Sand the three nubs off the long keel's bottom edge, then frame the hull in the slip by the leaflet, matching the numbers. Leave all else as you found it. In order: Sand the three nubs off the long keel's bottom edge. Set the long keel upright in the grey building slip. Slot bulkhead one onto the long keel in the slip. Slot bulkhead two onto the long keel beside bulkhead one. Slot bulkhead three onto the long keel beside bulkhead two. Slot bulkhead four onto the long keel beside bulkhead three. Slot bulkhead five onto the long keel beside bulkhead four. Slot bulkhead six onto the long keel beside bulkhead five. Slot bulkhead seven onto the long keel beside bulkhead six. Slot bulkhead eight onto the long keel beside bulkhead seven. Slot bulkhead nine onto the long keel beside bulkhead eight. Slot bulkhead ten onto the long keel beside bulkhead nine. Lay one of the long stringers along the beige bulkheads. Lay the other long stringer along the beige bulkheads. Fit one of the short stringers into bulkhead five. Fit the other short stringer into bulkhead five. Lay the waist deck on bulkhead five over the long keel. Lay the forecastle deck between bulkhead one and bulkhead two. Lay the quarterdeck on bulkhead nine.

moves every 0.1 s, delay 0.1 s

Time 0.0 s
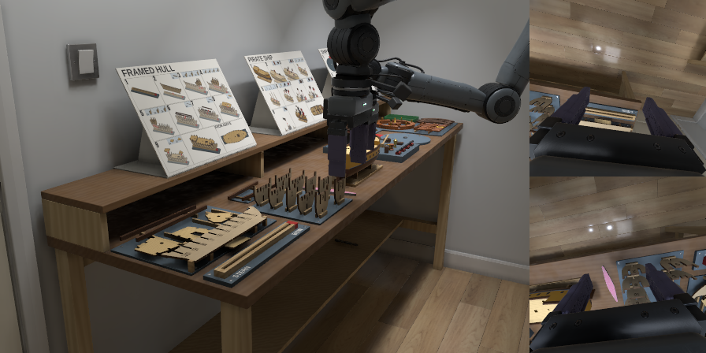C516 R565582588500600500450500413094e653549592 L537561476500600500450500413094e576472418

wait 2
R500501500e501496500 L500501500e499496501
Re502492499 Le498491502
Re503488499 Le497487502
Re503486499 Le496484503
Re503484499 Le496482504
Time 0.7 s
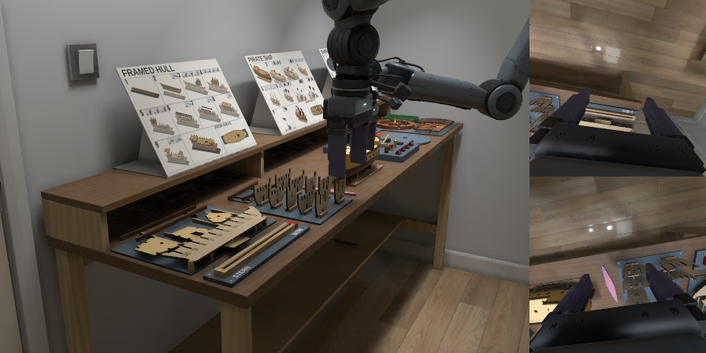C516 R565582588500600500450500413094e654544592 L537561476500600500450500413094e574466419

Re503483498 Le495481504
Re503482498 Le495481504
Re503483499 Le495482505
Re502485499 Le495484504
R500500500e502487499 L500499500e496487504
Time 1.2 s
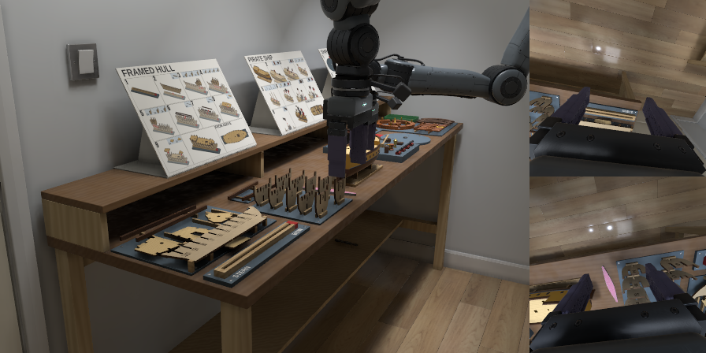C516 R565582588500600500450500413094e655534591 L537562476500600500450500413094e571456421

R500499500e501490499 Le497490503
R500499500e501494500
hold
hold
hold
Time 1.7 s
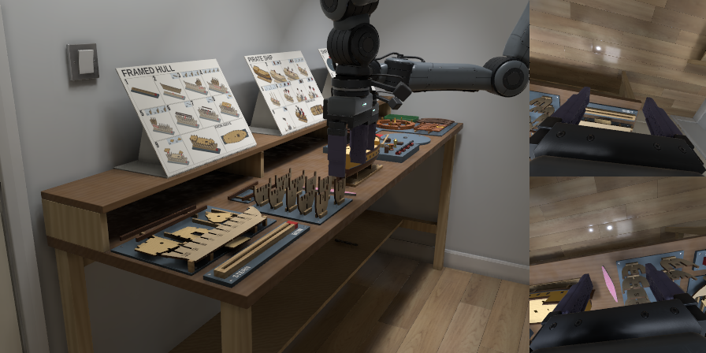C516 R565582588500600500450500413094e655532591 L537561476500600500450500413094e570453422

B505501500
B518503500
B533506500
B545509500
B552510500
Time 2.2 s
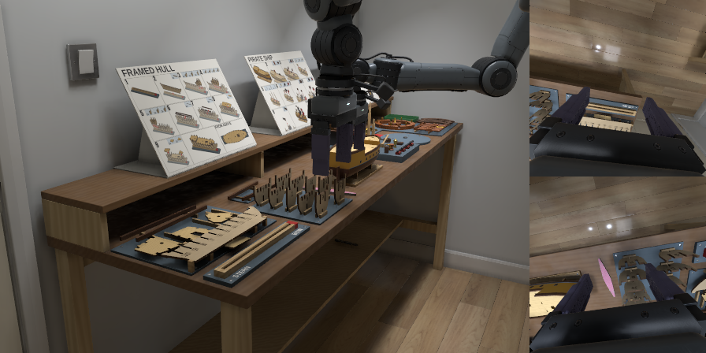C516 R553582593500600500450500413094e643532595 L525561480500600500450500413094e558453427

B554510500
B551509500
B542508500
B529506500
B514503500
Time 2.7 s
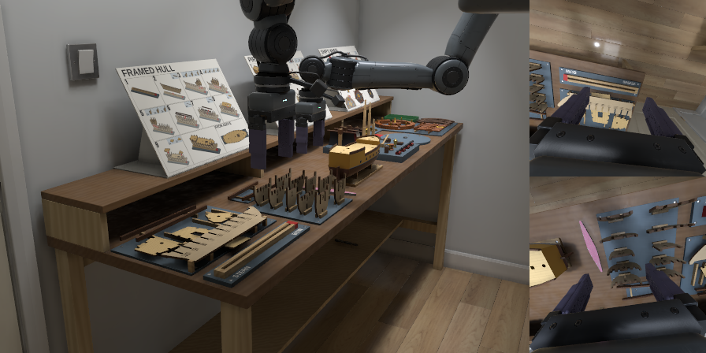C516 R528582601500600500450500413094e619532604 L500561489500600500450500413094e534453435

hold
hold
hold
hold
hold
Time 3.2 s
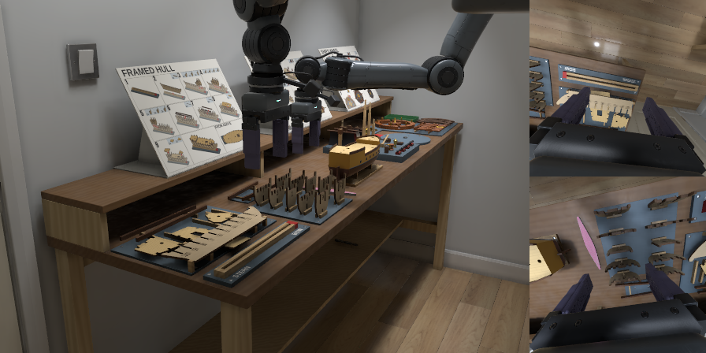C516 R528582601500600500450500413094e618532604 L501561489500600500450500413094e533453435

R502502501500500500460 L498504504500495500488
R504503502500499500460 L496508509500490500500e489501509
R505505504500499500460e503502501 L494512513500486500500e487505513
R507506505500499500500e507502501 L493514515500483500500e486508515
R509507506500498500460 L492515516500482500500e486510517
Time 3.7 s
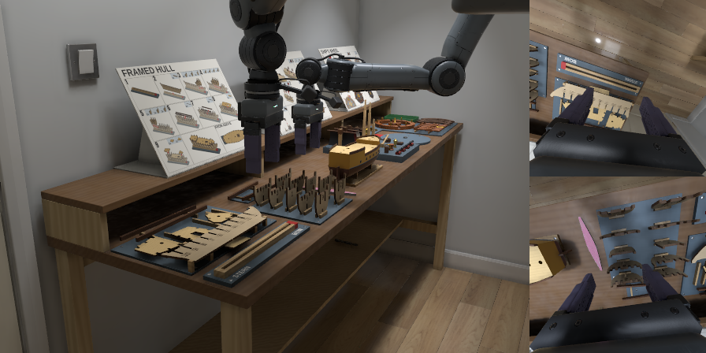C516 R531584603500600500452500413062e621532604 L497567495500600500472500404082e528455441

R511508507500498500473 L492515518500482500500e487512516
R511507508500498500500 L493515517500482500500
R512507508500498500500 L492515517500482500500
R513507508500498500500 L492515516500482501500
R513507509500498500500 L492515516500482501500
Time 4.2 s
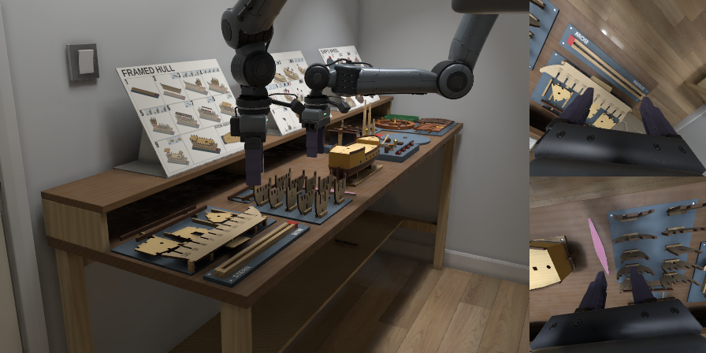C516 R537588607500600500455500411042e627535605 L494575503500600500504500400082e520460451

R514506509500497500500 L493515516500482500500
R513505509 L493515516501483500500e493514515
R511505508500498500500 L494513514501486500500e496514511
R509505506500498500500 L495510510500488500500e496512511
R507505504 L495508511500489501500e501519505
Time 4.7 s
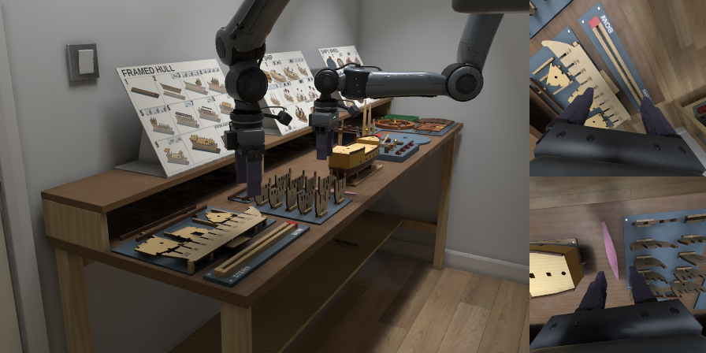C516 R544591612500600500459500409042e634537606 L490583512500600500535500406082e516467459

R506506504500499500500 L495509511500490501500e507532501
R506508504 L496510509500490500500e512540499
R506509504500499500500 L495510509500489500500e514541501
R505509503 L495510510500488500500e515541505
R503511502 L494511512500487501500e518544510
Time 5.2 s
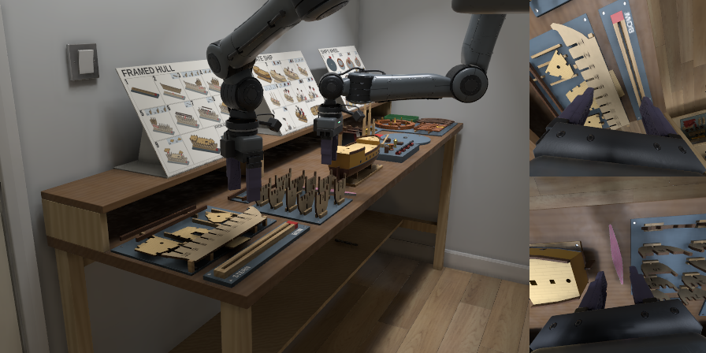C516 R546595613500600500460499408042e637537606 L488588517500600500552500415082e522487460

R502512501 L493512513500486501500e519545514
R501512501 L493514514500484500500e520544520
R500512500 L492515515500482500500e520541526
R500510500 L492516515500482501500e519536528
R500509500 L492516515500483501500e516528528
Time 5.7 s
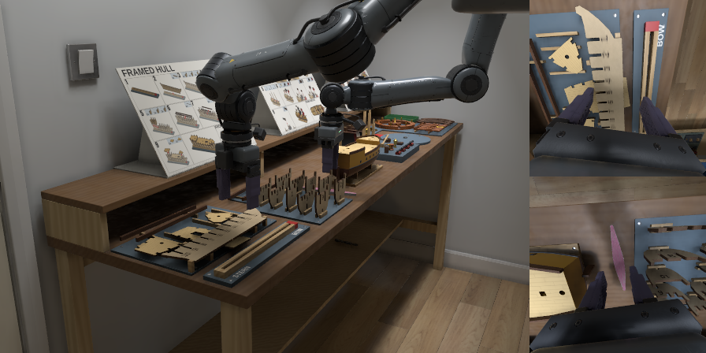C516 R547602614500600500460500408042e637537606 L484597525500600500578500437082e533511472

R500507500 L493513513500485501500e511519523
R499504500 L494509511500489501500e507511516
R500503500 L496504506500494501500e503506508
hold
R500500500
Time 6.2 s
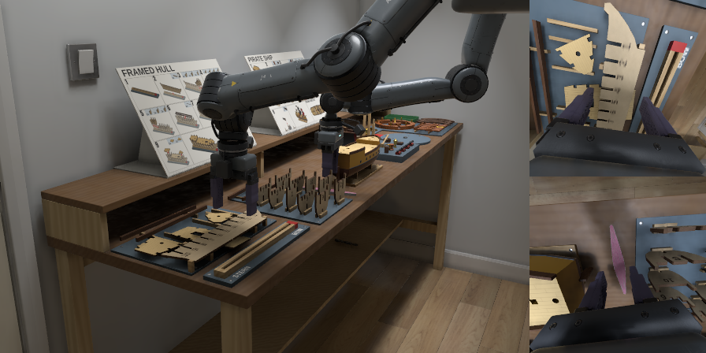C516 R547604614500600500460500408042e636537606 L482601528500600500586500449082e536517480

hold
L500500500
Le507506505
L500500501e514514511
Le517517514
Le519517515
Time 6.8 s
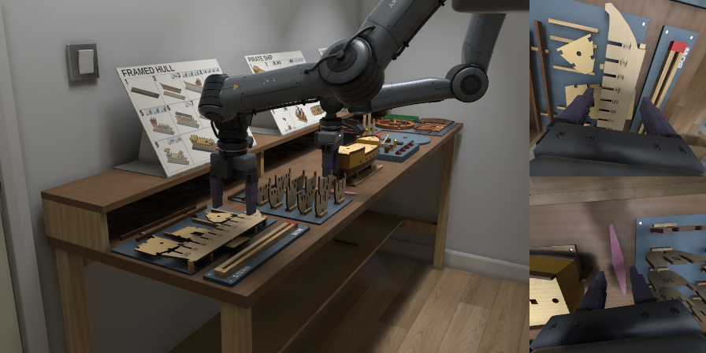C516 R547604614500600500460500408042e636537606 L482601529500600500586500449082e541521484

Le519515517
L499500500e519514517
Le520514517
Le520513516
Le520511514
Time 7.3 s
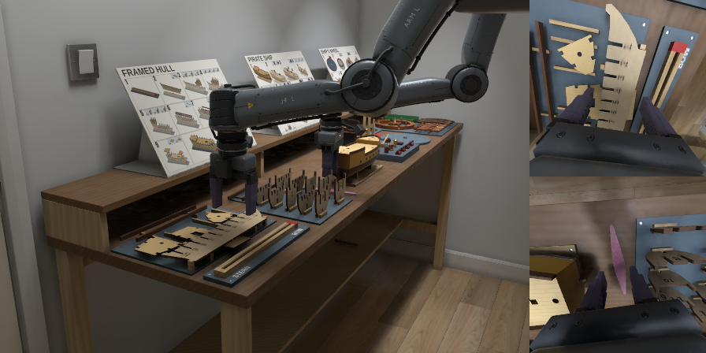C516 R547604614500600500460500408042e636537606 L482600528500600500586500449082e552529493

L500500500e519509513
Le518508510
Le517507509
Le516506507
Le514505506
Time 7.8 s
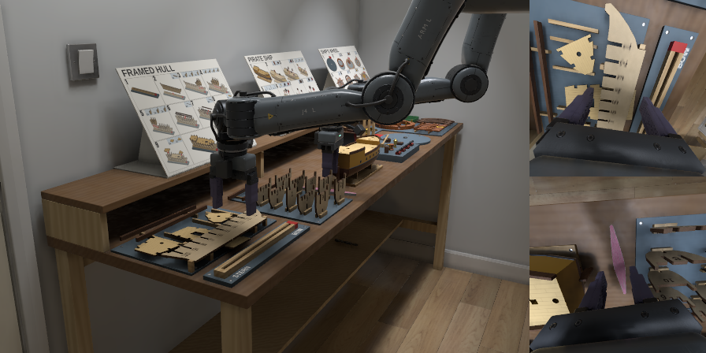C516 R547604614500600500460500408042e636537606 L482601528500600500586500449082e561533500

hold
hold
hold
hold
hold
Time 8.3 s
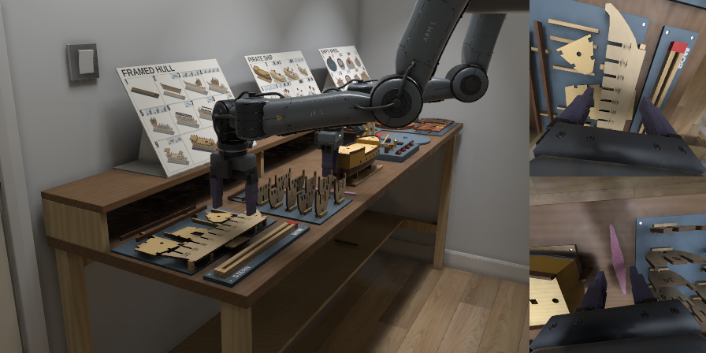C516 R547604614500600500460500408042e636537606 L482601528500600500586500449082e563534500

hold
R500510500 L500509499
R500519500501500499500 L500518499
R501521500 L501520499
R500520500 L500518501
R501517500 L500516501
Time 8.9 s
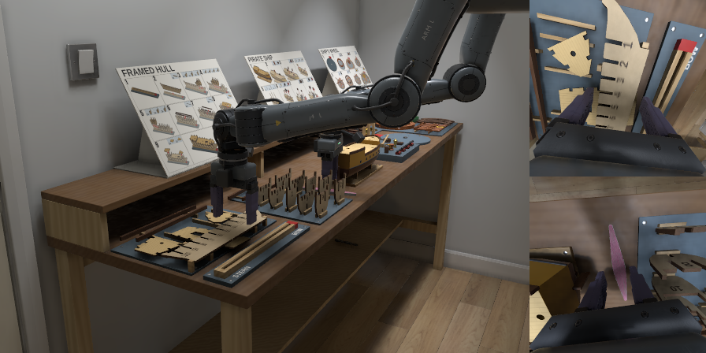C516 R547612614501600501460501408042e634537606 L482608528500600500586500449082e561533497

R500513500 L500512500
R500507500 L500506500
hold
hold
L500500500
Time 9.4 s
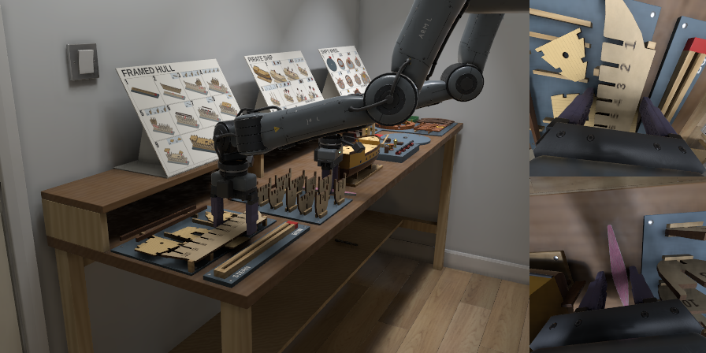C516 R547616614501600500460501408042e633536606 L482612528500600500586500449082e560533496

R500500500500500500460 L500500500500501500460
R500500500500500500460 L500500500500501500460
R500500500500500500460 L500500500500500500460
hold
R500500500500500500461 L500500500500500500460
L500500500500500500490
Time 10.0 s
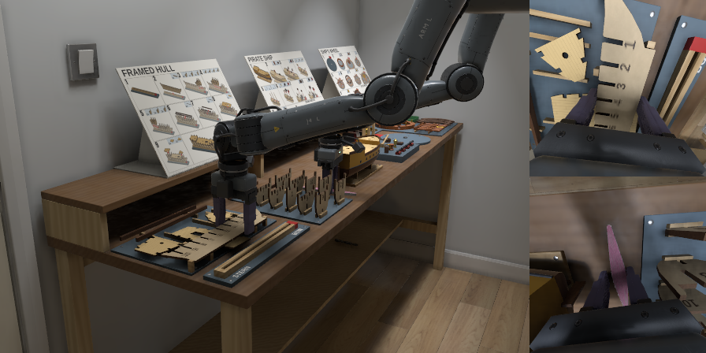C516 R547616614501600501460501408023e634536606 L482612528500600500586500448070e560533496

L500500500500500500490
L500500500500500500490
hold
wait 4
R498488497 L500492500
R496475495 L500483500
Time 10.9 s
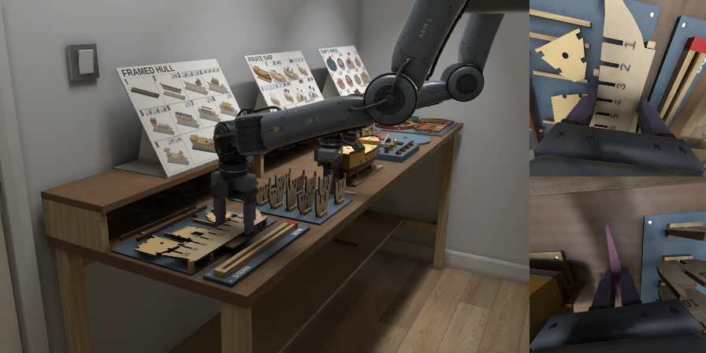C516 R547616614501600501460501408016e634537606 L482612528500600500586500448069e561533497

R495468494500499503500 L501475501
R496468495501498507500 L503469504500499500500
R496474497502497511500 L508468509500497499500
R495481499503497515500 L511470514500494499500
R495484500503496517500 L513472518500493500500
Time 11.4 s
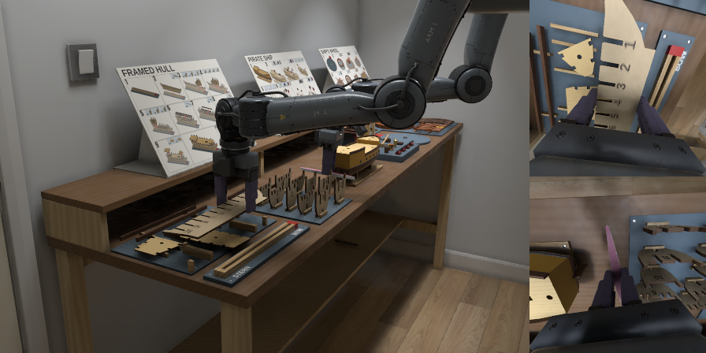C516 R544600611487599502463498407016e643538607 L484596531500600501587500451069e567535505

R495483500503496517500 L516473520499493500500
R495482499503496517500 L516474521499493500500
R495482500503496518500 L516476522500493500500
R496483499502495518500 L518479524500493499500
R496482499502495517500 L520481525500492499500
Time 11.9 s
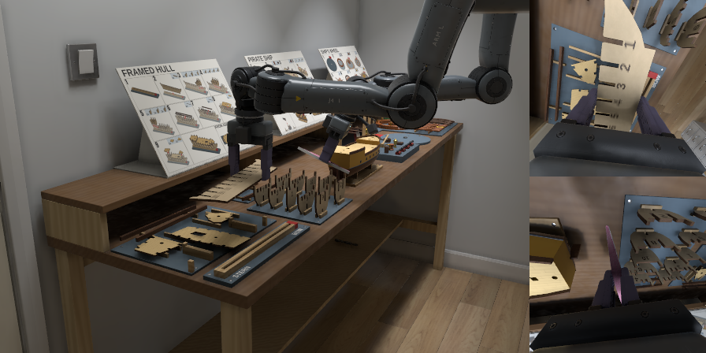C516 R542590611455589506473492404016e658538610 L493582543500600500593500464069e576536513

R495482500503496517500 L520484527500493500500
R496483500503496517500 L520487527500493500500
R498483501503496517500 L521490528500493500500
R499483501503496517500 L522491529500493500500
R499484502503496517500 L522492529500493500500
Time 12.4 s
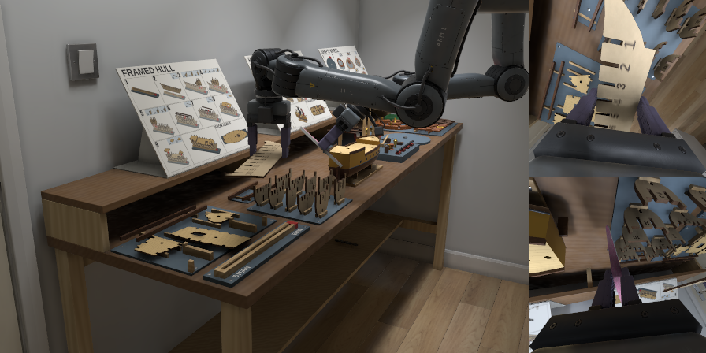C516 R540580611429570505483490402016e670536613 L505574558500600500597500478069e581536516

R499485503503496518500 L522492528500493500500e507499507
R501485503503495518500 L522492528500493500500e505499506
R502486504503495517500 L522492529500493500500e502500501
R503486505502496517500 L521492528500493500500e499500499
R504486505502496517500 L521492529501493500500e497500500
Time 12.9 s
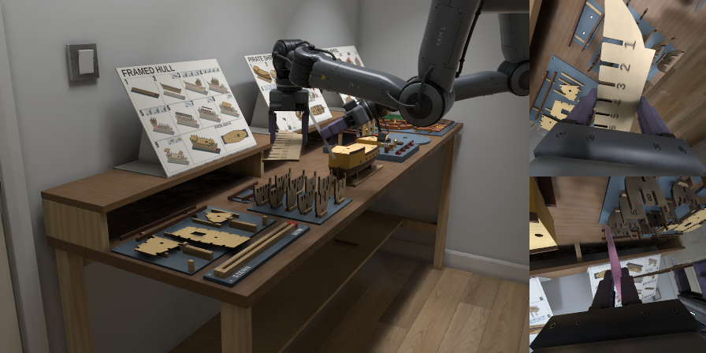C516 R540572613410543501495492400016e680533618 L517570574499600500600500491069e583536517

R505487506503496517500 L522493529501493499500e496500501
R506488508503496517500 L522493528500493499500e493499502
R507489508503496517500 L520492527500494500500e493498504
R508490508503496516500 L518493525500494500500e492498505
R507493507502497513500 L514495518500495500500e493498504
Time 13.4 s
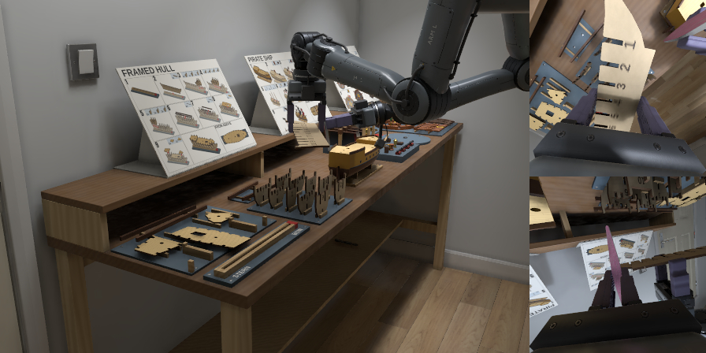C516 R544565617401509495505498400016e684530623 L530565590500600500600500506069e579535519

R505495506501497510500 L509496512500497500500e495499502
L505498505
hold
L500500500
hold
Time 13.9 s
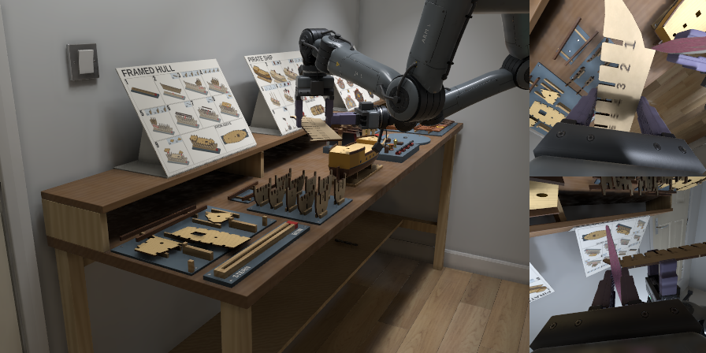C516 R545563618400501492508500400016e684530625 L532564594500600500600500509069e578535520

hold
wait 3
R496500491
R492499482
R489499483
R489500488
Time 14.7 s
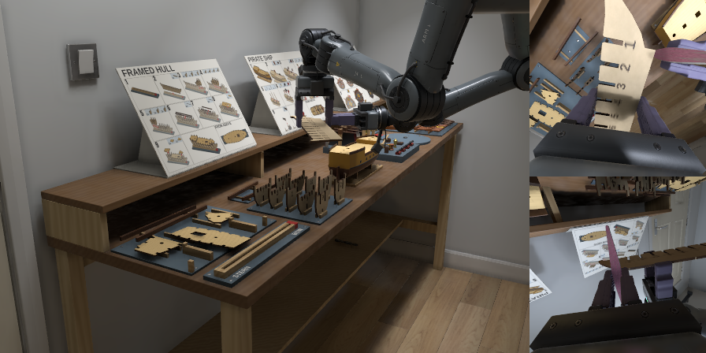C516 R543563613400501492508500400016e682531622 L532564594500600500600500509069e578535520

R493500487
R497500485
R498500498
R498499511
R499499505
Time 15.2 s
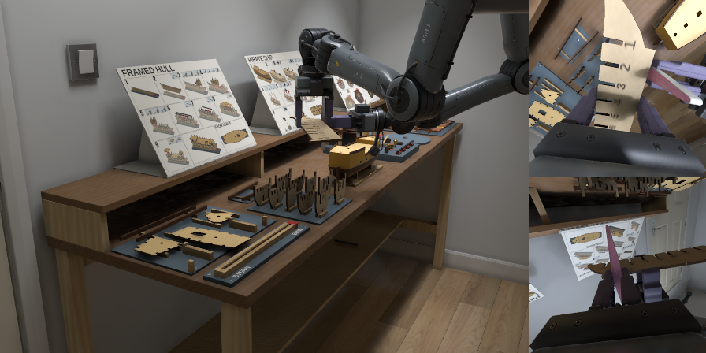C516 R540564609400501492508499400016e680532621 L532564594500600500600500509069e578535520

R500500490
R499500495
R498499510
R498499506
R500500491
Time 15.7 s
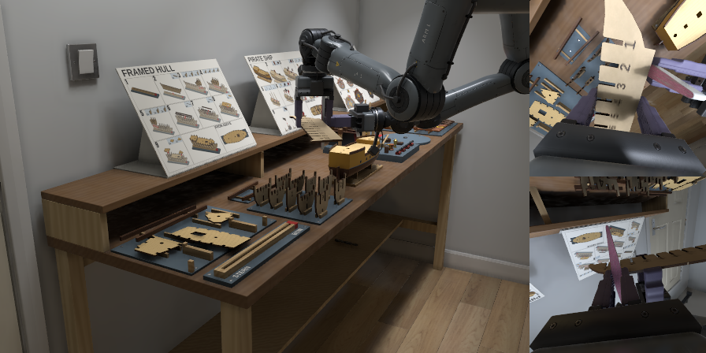C516 R540563611400501492508500400016e680532620 L532564594500600500600500509069e578535520

R500500495
R498499509
R498499505
R499500491
R499500496
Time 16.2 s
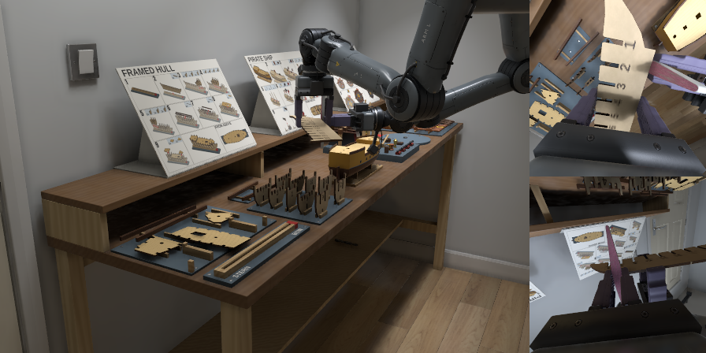C516 R540563610400501492508500400016e680532619 L532564594500600500600500509069e578535520

R498500510
R499499505
R500500491
R499500496
R498500511
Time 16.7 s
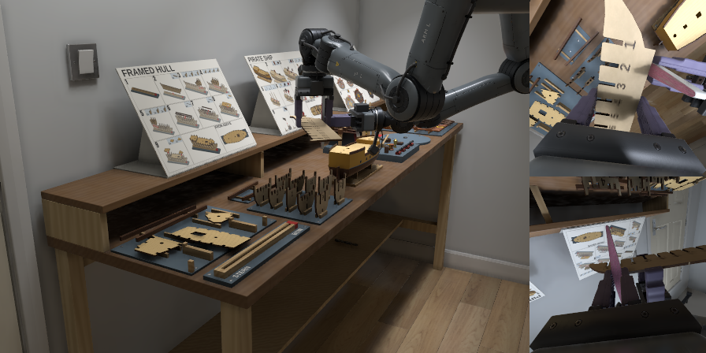C516 R540564608400501492508499400016e680532619 L532565593500600500600500509069e578535519

R497499515
hold
R499500502
hold
R499500501500500500500
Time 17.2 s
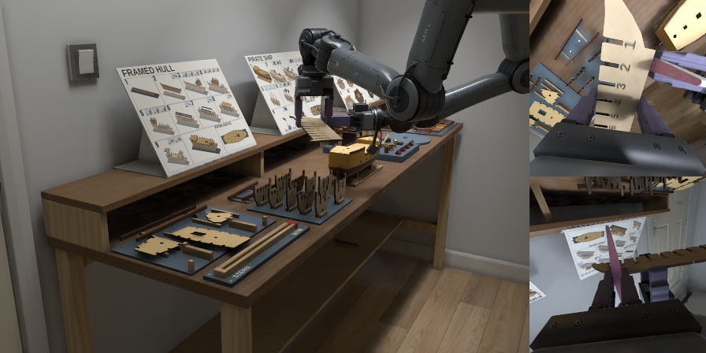C516 R540563612400501492508500400016e680532621 L532564594500600500600500510069e578535520

R500500492
R500500485
R499500495
R498500509
R498500505
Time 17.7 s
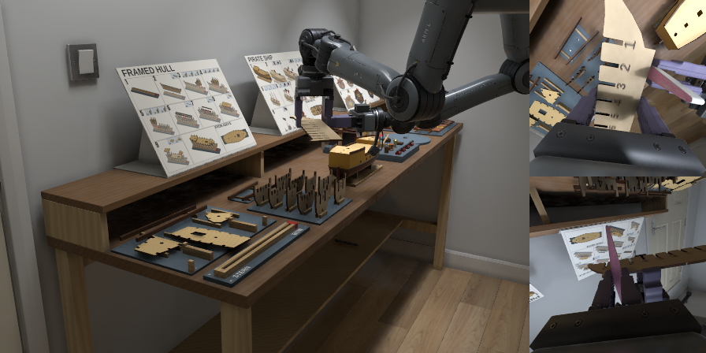C516 R540563609400501492508499400016e680532621 L532564593500600500600500509069e578535520

R500500491
R500500495
R498500509
R498499505
R500499491
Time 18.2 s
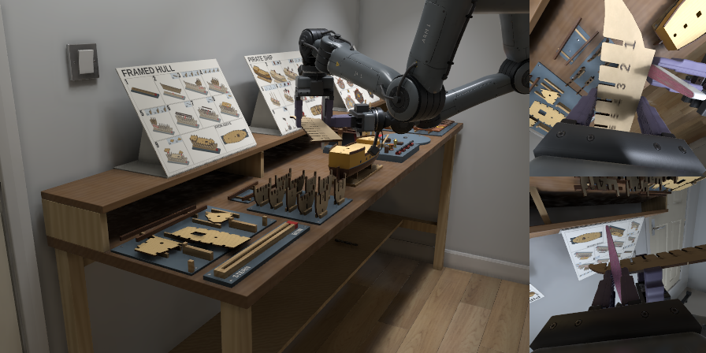C516 R540563611400501492508500400016e680532621 L532564594500600500600500509069e578535520

R499500496
R498500510
R498499505
R500500490
R499501495
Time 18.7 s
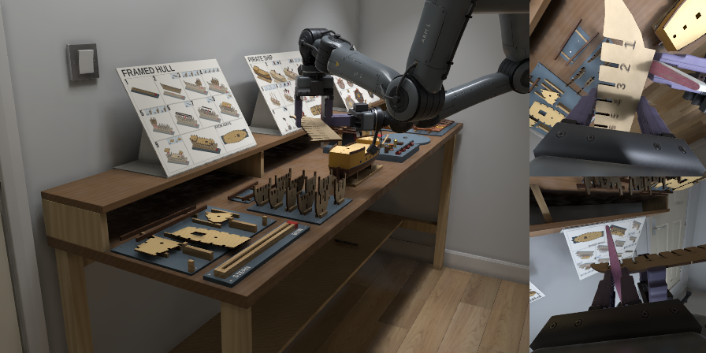C516 R540563610400501492508500400016e680532620 L532564594500600500600500509069e578535520

R498500510
R498499505
R500500491
R500500495
R498500509
